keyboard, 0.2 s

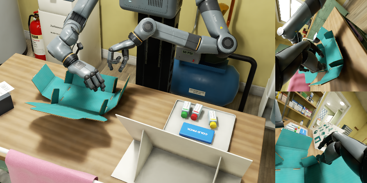R -129 862 1051, 40 90 -19, 65 -42 -63, 10, tips 17 28 123, 25 65 125, 6 44 75, -13 40 67. L -65 862 1194, -13 89 -44, 99 13 -3, 11, tips 17 -27 124, 25 -65 125, 6 -44 75, -13 -40 67. Base. Camera 1001, 2 64 77, 100 -3 0

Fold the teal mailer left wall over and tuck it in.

R> d10 f2 s6 k3 q4 j5
